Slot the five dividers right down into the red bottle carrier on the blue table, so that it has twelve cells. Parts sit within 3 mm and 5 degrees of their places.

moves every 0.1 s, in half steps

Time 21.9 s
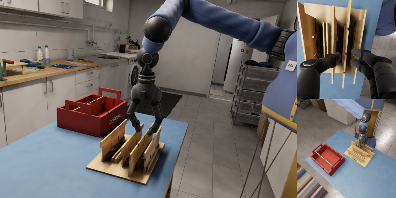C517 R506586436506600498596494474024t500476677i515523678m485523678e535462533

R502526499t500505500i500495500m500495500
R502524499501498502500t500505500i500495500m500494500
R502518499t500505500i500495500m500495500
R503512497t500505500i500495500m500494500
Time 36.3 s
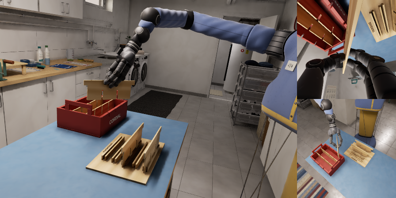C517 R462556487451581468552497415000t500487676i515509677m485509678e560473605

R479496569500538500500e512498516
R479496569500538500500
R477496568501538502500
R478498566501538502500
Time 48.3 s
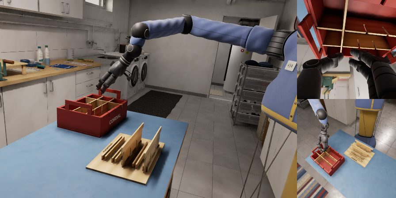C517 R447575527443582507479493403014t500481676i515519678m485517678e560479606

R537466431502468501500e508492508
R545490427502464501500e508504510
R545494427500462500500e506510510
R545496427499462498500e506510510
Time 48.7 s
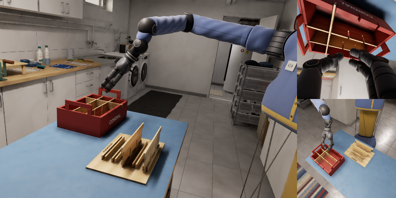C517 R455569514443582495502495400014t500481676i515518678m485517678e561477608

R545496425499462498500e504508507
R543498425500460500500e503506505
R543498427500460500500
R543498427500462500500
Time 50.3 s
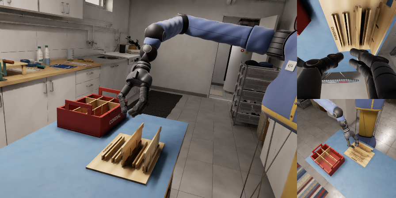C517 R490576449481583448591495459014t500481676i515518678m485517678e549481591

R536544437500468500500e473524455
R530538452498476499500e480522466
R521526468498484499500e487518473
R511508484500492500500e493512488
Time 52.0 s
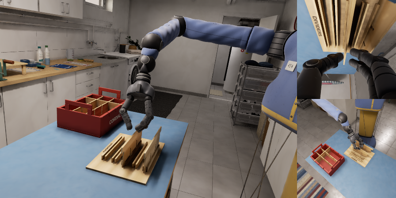C517 R496585438491583445597495477014t500481676i515518678m485517678e544485582

R502526499
R502538499
R504540499
R504532499
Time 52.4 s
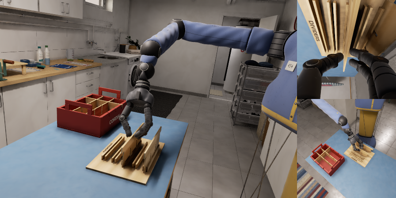C517 R496592438492583445597495477014t500481676i515518678m485517678e543490582

R502520499
R502508499
hold
hold
Rt500504500i500496500m500496500
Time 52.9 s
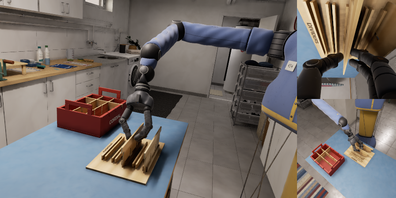C517 R496595438491583445597495477014t500481676i515518678m485517678e543492582

Ri500495500
Rt500504500i500495500m500495500
Rt500504500i500495500m500495500
Rt500504500i500495500m500495500
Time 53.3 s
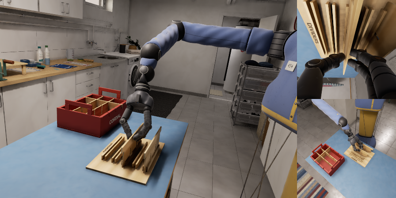C517 R496595438491583445597495477005t500485676i515513678m485513678e543492582

Rt500504500i500495500m500495500
Rt500503499i500497499m500498499
Rt500511495i500491496m500492496
Rt500519490i500486492m500487493
Rt500520489i500484492m500485493
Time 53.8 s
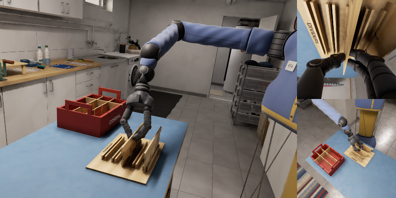C517 R496595438491583445597495477000t500488676i515510678m485510677e543492582

Rt500520490i500484493m500485493
Ri500484493
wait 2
R502486499e501490498
R502470499
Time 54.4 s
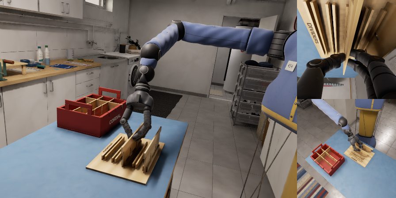C517 R496595438491583445597495477000t500488676i515510678m485510677e543491581

R502442499
R502420499
R501400498e509448507
R501392498e511440507
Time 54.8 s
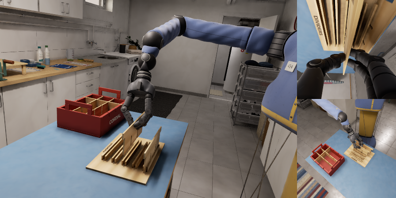C517 R496580438491583445597495477000t500488676i515510678m485510677e545483583

R493386502500504500500e512442508
R487396511500510500500e515452512
R472418526499522502500e520466526
R460448539500532500500e518482526
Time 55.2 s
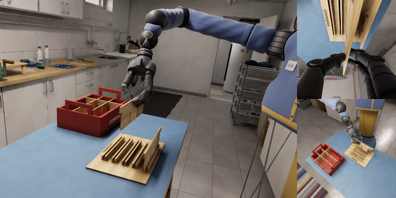C517 R493559441486583446595496470000t500488676i515510678m485510677e548472586

R452472547500538500500e515496527
R452488545500538500500e512502524
R455496544499538502500e510502517
R455496544501538502500
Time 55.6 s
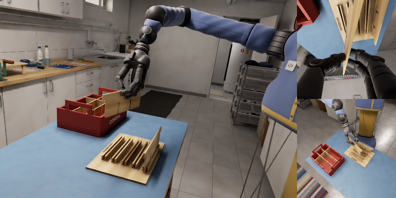C517 R483556451473583451584495445000t500488676i515510678m485510677e551471591

R457496544501538502500
R455496544501538502500
R455498544499538502500
R455496544499538502500
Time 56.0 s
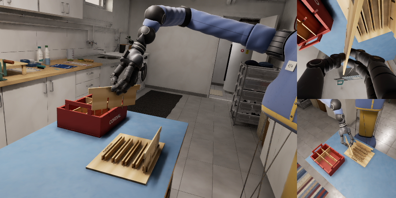C517 R472556462460582460566496425000t500488676i515510678m485510677e552471593

R455496544501538502500
R455496542501538502500e495492488
R455498542501538502500
R455496542501538502500
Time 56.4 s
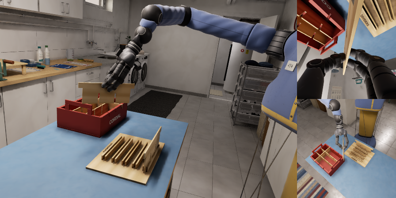C517 R462556472450582472543496410000t500488676i515510678m485510677e552469591

R455498544500538500500
R453496543499538502500
R453498543501538502500
R453496543501538502500e484492467
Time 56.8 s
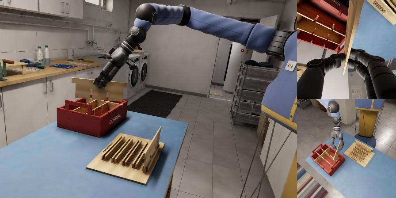C517 R452556482444582486517495402000t500488676i515510678m485510677e550469588

R453496541501538502500
R453496541501538502500
R455506542502538501500
R455516542502536501500
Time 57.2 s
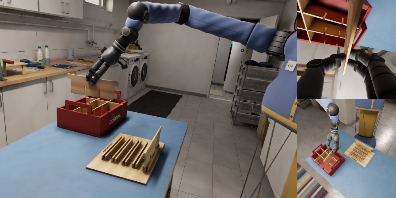C517 R441556491442581502490495401000t500488676i515510678m485510677e546468581

R467540530502528501500
R481556518501518502500
R494556507e487532486
R502540501
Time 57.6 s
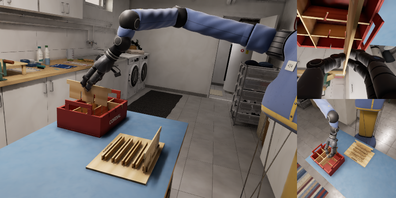C517 R436565497443581510476495403000t500488676i515510678m485510677e543473576

R505518497500500500500
hold
hold
hold
hold
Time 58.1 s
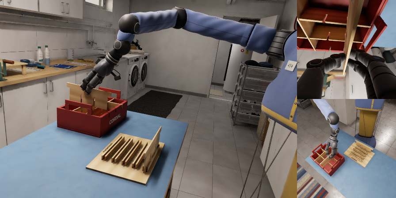C517 R436570497443581511476495403000t500488676i515510678m485510677e542474576

R502504499498502501500
R503512497496502501500
R502516499
R502516499
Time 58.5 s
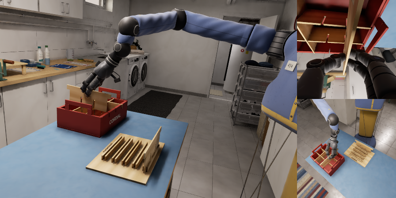C517 R436573497443581510475494403000t500488676i515510678m485510677e542476576

R503520497499500502500
R505524497
R504524499
R502520499
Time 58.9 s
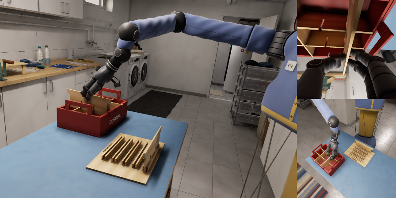C517 R436578497442581509475493403000t500488676i515510678m485510677e542480577

R505512497
R507506496
R507504498
R502508499499500498500e497504495
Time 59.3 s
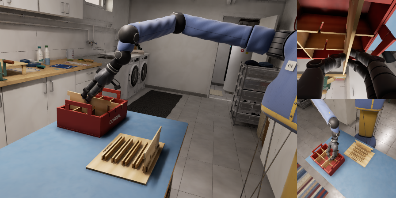C517 R437580497442581509475493403000t500488676i515510678m485510677e542481577

R501514498499500496500
R499516498499500496500
R498518499499500496500
R500522500
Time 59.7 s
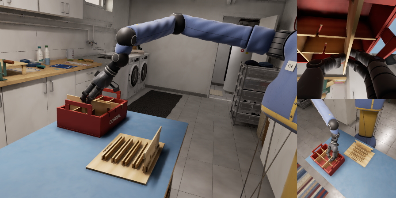C517 R436584497444583509475493404000t500488676i515510678m485510677e541482576

R502526499
R502528499
R502528499
R502526499
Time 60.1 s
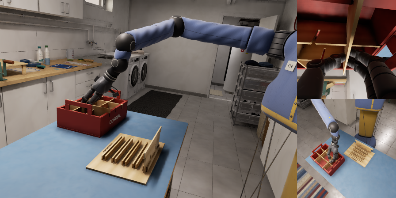C517 R436591497445583509474493404000t500488676i515510678m485510677e541486575

R504524499
R504518499
R502512499
R503506497
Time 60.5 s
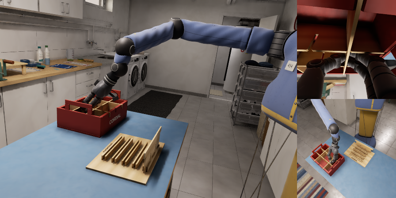C517 R436595497445583509474493404000t500488676i515510678m485510677e540489575

R503504497
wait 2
Rt500510496i500492497m500492497
R505500497t500501500i500499500m500499500
Rt500499500i500501500m500501500
Rt500497500i500503500m500503500
R505498497t500497499i500504499m500504499
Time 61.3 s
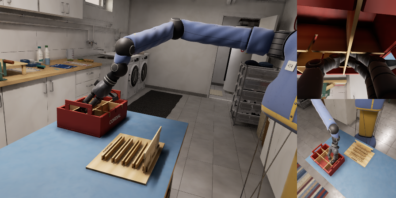C517 R436595497445583508474493404004t500485676i515511678m485512678e540490575

R505494497t500492500i500510500m500509500
R503482497t500490500i500514500m500511500e499490496
R503462497i500515501
R503430497i500510500
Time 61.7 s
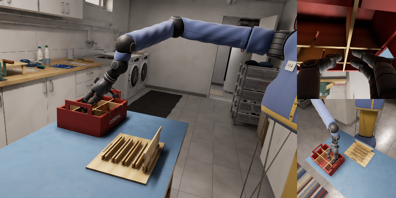C517 R436591497445583508475493404026t500476676i515526678m485522678e541487575

R505406497500498500500i500501500
R515396490500492500500i500497500e511448511
R529402479500484500500
R547432463502474501500
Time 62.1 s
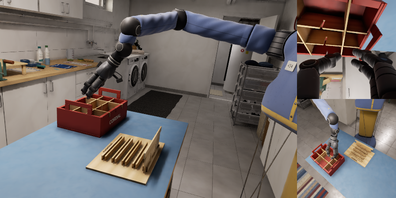C517 R440571494444583504483492402027t500475676i515524678m485523678e544476579

R560466454501468498500i500499500
R566490450501464498500
R566496450501462498500
R568498448500462500500e514504531
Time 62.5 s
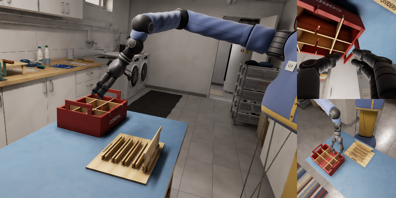C517 R453569483445583490509494401026t500475676i515524678m485524678e547475585

R568498448500462500500e515500529
R568498448498462499500
R569498446499462498500
R566498448499462498500
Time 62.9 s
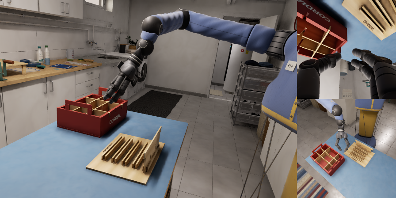C517 R465569473449583478531494405026t500475676i515524678m485524678e550475590

R566498448501462498500
R566498450500462500500
R568498448500460500500e505508512
R566498448499462498500e504506509
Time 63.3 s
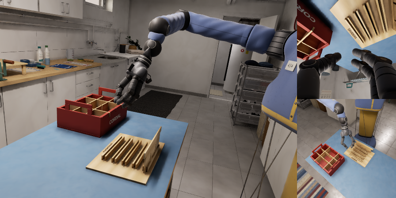C517 R479569463457583465556495417026t500475676i515524678m485524678e551476592

R566498448499462498500e500504500
R566502448499462498500
R566506448500462500500
R566512448500462500500
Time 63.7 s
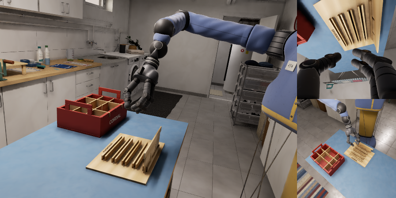C517 R494570450469583454578495438026t500475676i515524678m485524678e550476591

R566518448501462498500
R566528448499462498500e488520484
R564536449498462499500
R561544450500464500500
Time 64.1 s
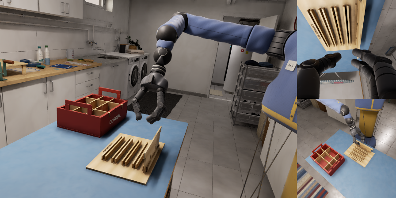C517 R507577439483583447592494462026t500475676i515524678m485524678e547479587

R558546456500468500500
R543536464500476500500
R531524477501482498500
R516510488
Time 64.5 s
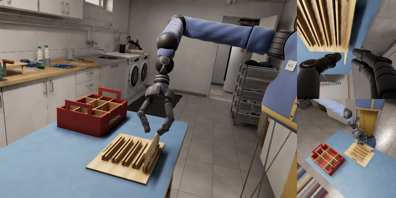C517 R515584433492584446597494476026t500475676i515524678m485524678e544484582

R507502496
hold
hold
R501514498t500503500i500496500m500497500
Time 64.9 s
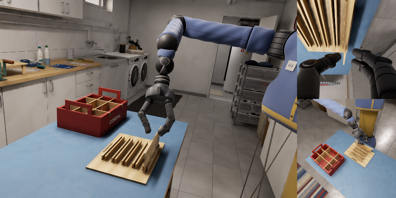C517 R516584433493584446597494477026t500475676i515524678m485524678e544485581

R502530499499500502500t500504500i500495500m500496500e498518499
R502540499i500495500
R502534499t500504500i500495500m500496500
R504528499t500504500i500495500m500496500
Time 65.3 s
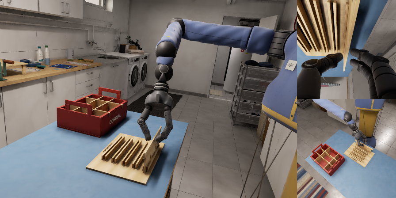C517 R515592433492584446597494477016t500480676i515518678m485519678e543489581

R502518499t500504500i500495500m500496500
R502510499t500504500i500495500m500496500
R502504499t500504500i500495500m500496500
R502500499t500504500i500495500m500496500
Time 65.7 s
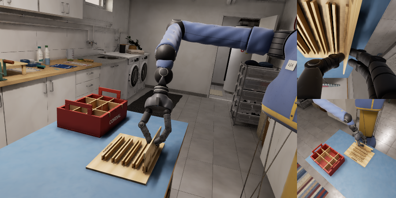C517 R515595433492583446597494477006t500485676i515512678m485514678e543491581

Rt500504500i500495500m500496500
Rt500499501i500499500m500496501
Rm500496500
Rt500499500i500500499m500495500
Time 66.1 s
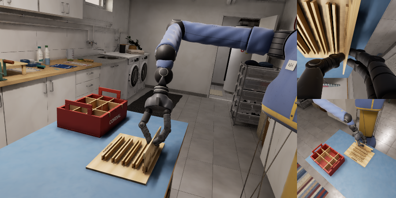C517 R515595433492583446597494477004t500484677i515511679m485510678e543491581

Rt500509497i500493498m500495498
Rt500517493i500487495m500491496
R502488499t500523489i500483493m500487493
R502472499t500521489i500483492
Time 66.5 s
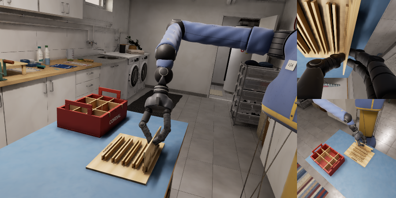C517 R515594433492584446597494477000t500487676i515509678m485509678e543491581

R501444496i500482492m500485493e505468505
R503420497e508452508
R502400499t500520490e512440509
R500390500
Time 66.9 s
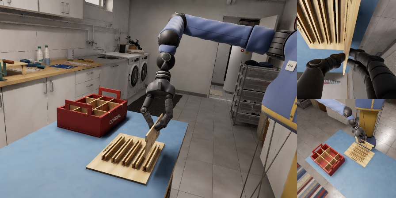C517 R516580433492583445597495477000t500488676i515509678m485509678e544481582

R493386504500504500500
R486394515500510500500e520448518
R468416535500520500500e525458530
R453444551500530500500e527474538
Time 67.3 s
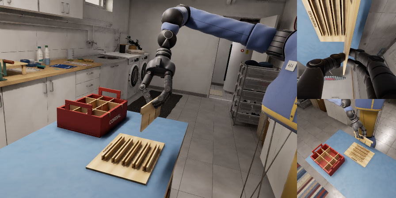C517 R511558438486583447594495467000t500488676i515509678m485509678e549470586

R443474563500536500500e526494542
R441490563500538500500e521502537
R441498563500538500500e520506534
R441498563501538502500e518504532
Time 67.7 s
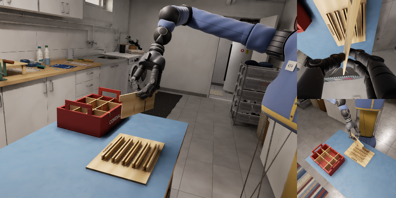C517 R499556450474583451584494446000t500488676i515509678m485509678e554468594

R443498563501540502500e515504527
R443496563501540502500e513504522
R443496563501538502500e511504520
R441498563499538502500e510502515
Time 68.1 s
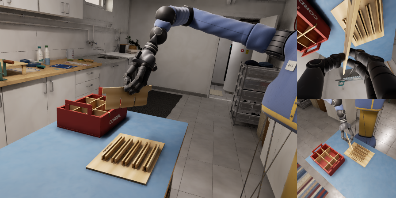C517 R485556467460583461563495423000t500488676i515509678m485509678e557469599

R441498563499538502500
R442498561501538502500
R441496563501540502500
R442496561501540502500
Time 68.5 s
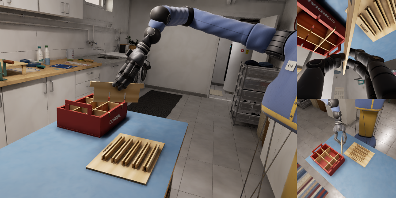C517 R473556479451582472543494410000t500488676i515509678m485509678e558469600

R442496561501538502500e496498493
R442496561501538502500e494494490
R442496561501538502500e493496488
R441498563502540501500e488500482
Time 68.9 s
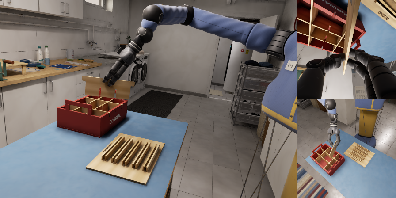C517 R459556495444582488513494401000t500488676i515509678m485509678e557467599

R442496561502540501500e487502480
R442496561501538502500e485500477
R442504561501538502500e482506474
R445514556501536502500e479512471
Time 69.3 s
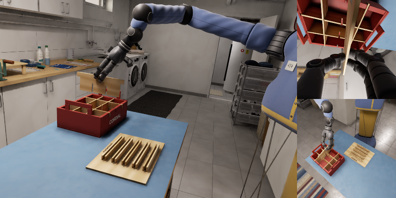C517 R446556508443582503486494401000t500488676i515509678m485509678e554467595

R460538541501528502500e480524476
R477558525501516502500e482532483
R493558509502508501500
R502542501
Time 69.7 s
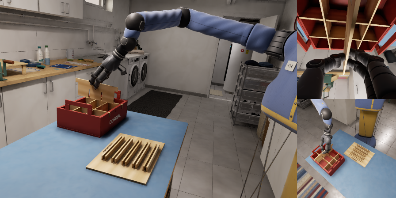C517 R441568514443582510475494403000t500488676i515509678m485509678e551472591

R505520497
hold
hold
hold
